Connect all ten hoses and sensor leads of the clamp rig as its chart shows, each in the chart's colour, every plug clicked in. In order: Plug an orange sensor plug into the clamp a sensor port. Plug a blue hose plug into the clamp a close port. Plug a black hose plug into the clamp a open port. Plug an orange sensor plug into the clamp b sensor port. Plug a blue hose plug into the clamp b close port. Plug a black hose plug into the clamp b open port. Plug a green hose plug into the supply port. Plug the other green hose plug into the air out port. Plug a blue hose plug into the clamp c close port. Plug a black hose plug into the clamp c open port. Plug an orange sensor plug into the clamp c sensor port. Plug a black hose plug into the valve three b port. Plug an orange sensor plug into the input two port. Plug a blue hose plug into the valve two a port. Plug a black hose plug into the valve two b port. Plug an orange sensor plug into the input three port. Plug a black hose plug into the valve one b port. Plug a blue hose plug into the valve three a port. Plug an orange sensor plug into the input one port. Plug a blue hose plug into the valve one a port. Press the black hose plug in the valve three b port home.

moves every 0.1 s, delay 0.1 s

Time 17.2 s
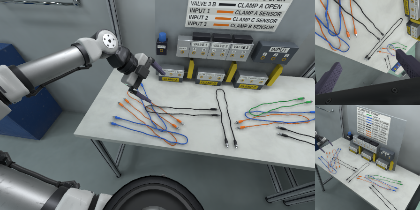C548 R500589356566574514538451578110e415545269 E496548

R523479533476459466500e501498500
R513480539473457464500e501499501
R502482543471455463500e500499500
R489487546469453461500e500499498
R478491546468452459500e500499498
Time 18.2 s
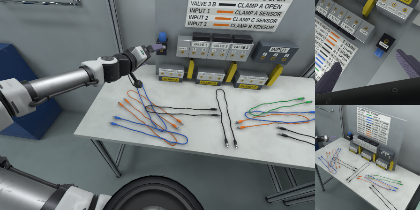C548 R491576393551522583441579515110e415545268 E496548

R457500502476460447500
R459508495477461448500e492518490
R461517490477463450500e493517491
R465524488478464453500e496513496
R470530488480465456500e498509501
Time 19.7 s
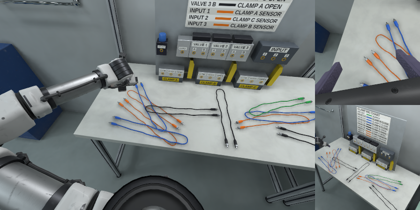C548 R454610381474576559595507531110e413556275 E496548

R495516487494478492500e504500512
R497513489495481493500e504500511
R497511490496483495500e503500509
R498508491496486496500e503499507
R499506493497489497500e503499506
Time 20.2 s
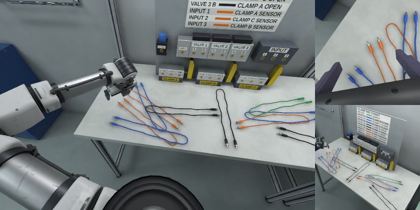C548 R453617375467585542579500562110e415556280 E496548

R499505494498492498500
R499504496499494499500
hold
hold
hold
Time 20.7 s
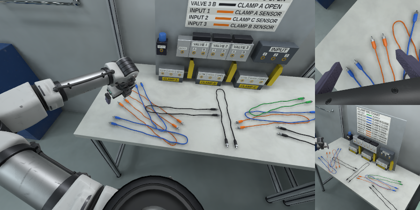C548 R452619373465586536571500570110e416556282 E496548

R503505506500500500460
R505512513500500500460
R508521523499500500460
R509526529499500500460e512514530
R511528531500500500460
R510525528500500500460
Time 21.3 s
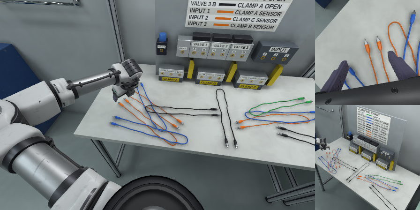C548 R455626381465587535571500570073e419561291 E496548

R508520522500500500460
R505514516501500500471
R502508508
hold
hold
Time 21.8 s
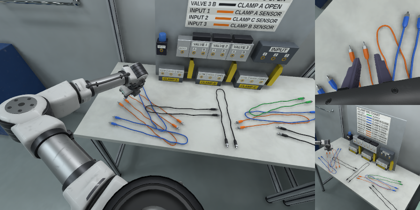C548 R458635391465587535571500570028e424567300 E496548

hold
R497505502
R494511503
R491518504e500506501
R490521504
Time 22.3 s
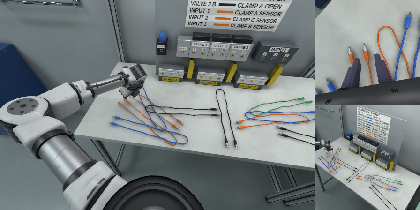C548 R457638392465587535571500570028e423569300 E496548

R490521505500499501500
R492520505
R495517504500500500500
R497512502
R499506500
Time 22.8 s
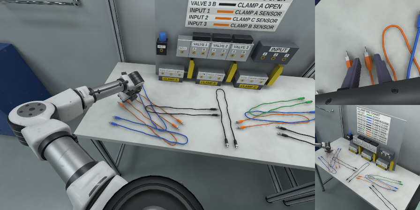C548 R453647394464587535571500571028e424574301 E496548

hold
R500501500
R500500500500500500472
hold
R500500500
hold
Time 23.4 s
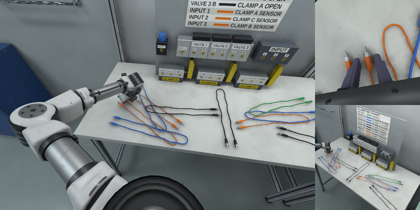C548 R453648394465587535571500571023e424575301 E496548

hold
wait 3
R501490501
R504478502500501500500e501485500
R515465505500507500500e503480502
R530460508500514500500e506478505
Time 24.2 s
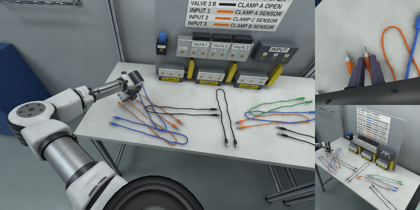C548 R453645394465587535571500570012e424572301 E496548

R547467512500521500500e510483510
R560477515500524500500e515490517
R568487517500526500500e519497522
R570492518500526500500e522501525
R569497519500527499500e525503526
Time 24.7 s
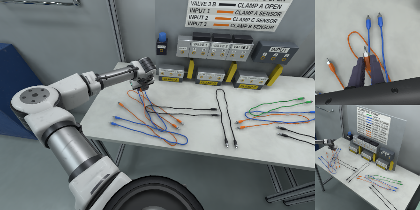C548 R477631400478587545591501542012e430566307 E496548

R568500521500526499500e527507527
R564503527500526500500e531510528
R559505533501525500500e534512528
R544510537501520500500
R528511537500515499500
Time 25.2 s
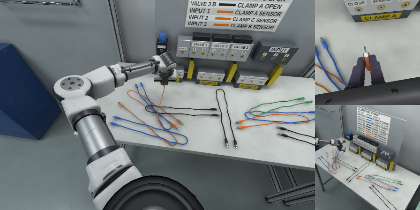C548 R510631412500587549600501498012e445569321 E496548

R514510532500508499500
R506508524
R501505513501500500500
R499502505
hold
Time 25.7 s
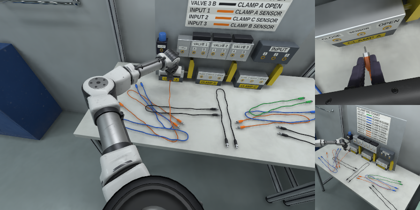C548 R518635426508587549599500484012e455575328 E496548

hold
hold
R500500505
R501499510501499500500
R502499513e511499506
R502500513501499501500e511499505
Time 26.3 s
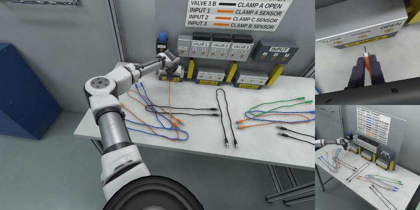C548 R518635428508587549599500485012e457576329 E496548

R501500510
R500501507
R501499507
R501499507
R501500510
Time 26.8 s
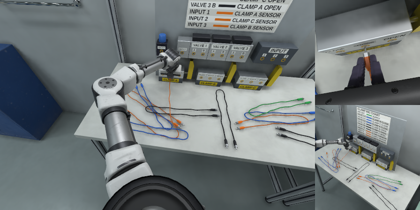C548 R519636433507586550599501486012e461578331 E496548

R500500512
R501501513
R500501513503500499500
R500501510
hold
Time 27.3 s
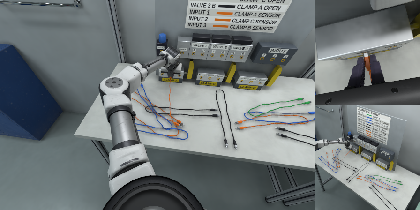C548 R520636436507587549599500485012e465579333 E496548

R500501509503499500500
hold
hold
R499501504
R499501499
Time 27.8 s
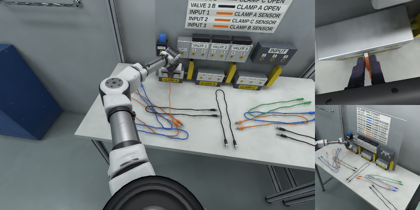C548 R520636436507587549599500486012e465579333 E496548

R499501498
hold
hold
R499501499499500500516
hold
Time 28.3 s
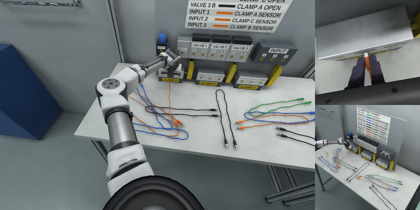C548 R519636436507585552599500486012e463579332 E496548

hold
hold
R500500499
hold
R500499498
R499495493
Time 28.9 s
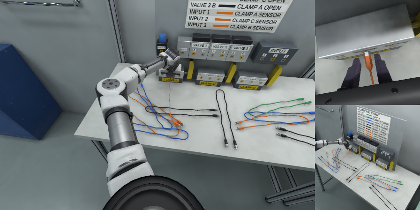C548 R519636435507586551599500486028e463579332 E496548

R497489486
R494482475500497500500
R487478468500494500500e472479485
R470483472500489500500
R453492481499484500500
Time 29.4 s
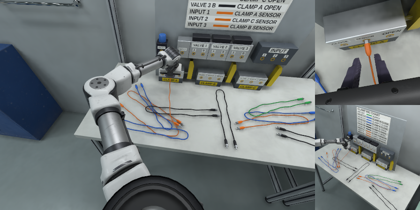C548 R517630426505586552599500490028e454574328 E496548

R442504495499481500500e477496485
R441512506498481500500e486502491
R443518512499482500500e491506494
R448520511499483500500
R455521509499485500500
